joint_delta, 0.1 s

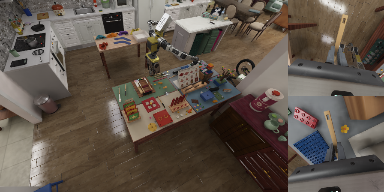R joints 78 71 -101 65 96 -68 9, 424 -552 63, 0 0 -100, -29 -96 0, 11. L joints 109 69 -94 123 103 -98 55, 350 271 283, 0 0 -100, 0 -100 0, 11. Torso joints 453. Base. Camera -1083 -1542 1407, 30 52 -80, 88 -47 3

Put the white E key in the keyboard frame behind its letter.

R548522520585468437563489 L500500500500500500500489
